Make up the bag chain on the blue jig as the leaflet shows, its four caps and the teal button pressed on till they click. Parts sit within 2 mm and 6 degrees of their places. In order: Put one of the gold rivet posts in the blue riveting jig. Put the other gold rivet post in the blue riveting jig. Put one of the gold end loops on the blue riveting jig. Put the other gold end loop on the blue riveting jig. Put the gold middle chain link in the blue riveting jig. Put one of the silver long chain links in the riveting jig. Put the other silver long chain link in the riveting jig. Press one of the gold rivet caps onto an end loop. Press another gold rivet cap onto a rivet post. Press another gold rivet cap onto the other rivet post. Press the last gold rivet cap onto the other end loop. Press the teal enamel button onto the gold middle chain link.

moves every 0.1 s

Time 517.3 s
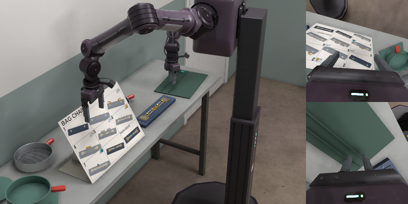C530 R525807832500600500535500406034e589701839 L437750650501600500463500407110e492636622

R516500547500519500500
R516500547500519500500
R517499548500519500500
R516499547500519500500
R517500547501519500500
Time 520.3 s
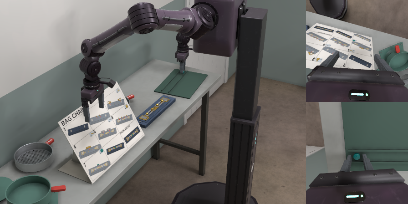C530 R541814881500600500468500405034e585701839 L437750650501600500463500407110e492636622

R501505499
hold
hold
R501499499501500500466
hold
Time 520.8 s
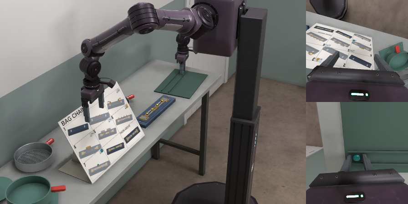C530 R541816880500600500468500405034e584702838 L437750650501600500463500407110e492636622

R501499499500500500500
hold
R501499499
hold
hold
hold
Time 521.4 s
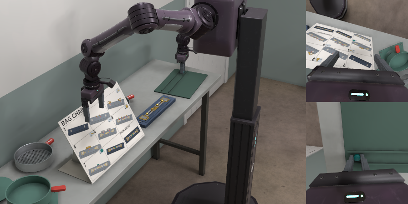C530 R541816880500600500468500405021e584702838 L437750650501600500463500407110e492636622

R501492499
R501485498
R499480495500498500500
R497480487500496500500e512486508
R493483477500493500500
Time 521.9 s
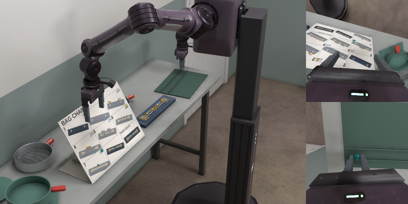C530 R540808877500600501472501404021e590697841 L437750650501600500463500407110e492636622

R490488467500489500500
R486494458500486500500
R483498452499483500500
R483500449499482500500
R483500449500483500500
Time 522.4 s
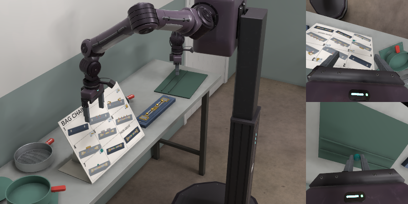C530 R532806855500600500498500400021e593696841 L437750650501600500463500407110e492636622

R483499449500483500500
R483499449500483500500
R483499449499483500500
R483500449499483500500
R483500450500483500500
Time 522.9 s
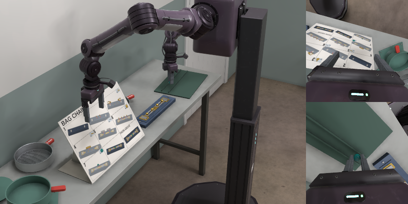C530 R520806824500600500534500406021e588702838 L437750650501600500463500407110e492636622

R483499450500483500500
R483499450500483500500
R482500450500483501500
R483500449500483500500
R483499450500483500500e469513481
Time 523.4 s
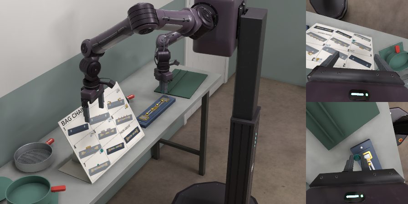C530 R510806796500600500563500422021e575711830 L437750650501600500463500407110e492636622

R484499450500483500500e468511479
R484499451500483500500
R485499456500484500500
R487500462500487501500
R491502471500490500500
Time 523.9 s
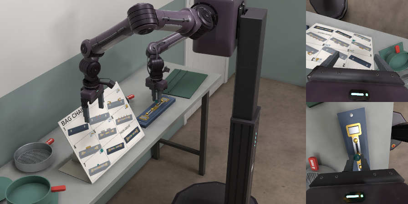C530 R501806773500600500581500442021e559716818 L437750649501600500463500407110e492636622

R494503479500493500500
R497504487499496500500
R499505493499497501500
R500505498
R501504500
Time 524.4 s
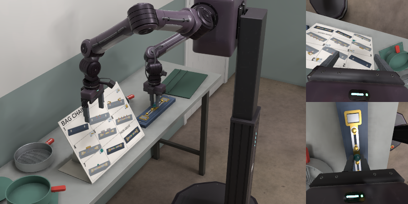C530 R499809767500600500586500449021e555718813 L437750650501600500463500407110e492636622

R501502500
R501500500500500500500
hold
hold
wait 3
R501499502
